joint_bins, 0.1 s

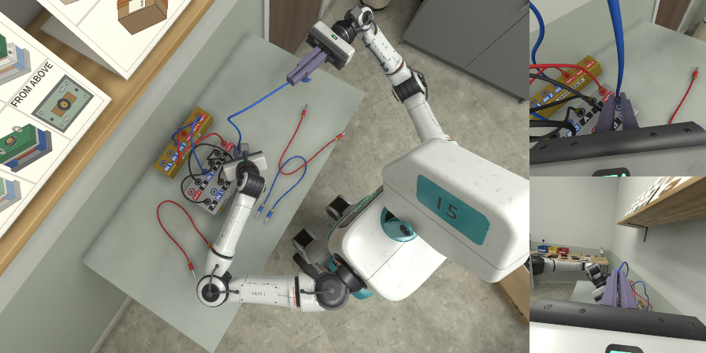R joints 75 33 -36 77 -45 71 -48, 519 -47 418, -5 100 0, 100 5 0, 4. L joints 78 51 -68 118 -120 72 43, 557 142 138, 63 -27 -73, -40 -92 0, 13. Torso joints 323. Base. Camera 255 284 1085, 17 -15 -97, -66 -75 0

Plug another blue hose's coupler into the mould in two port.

128 128 128 128 128 128 128 0 126 128 127 127 126 126 128 0 128 128 128 128
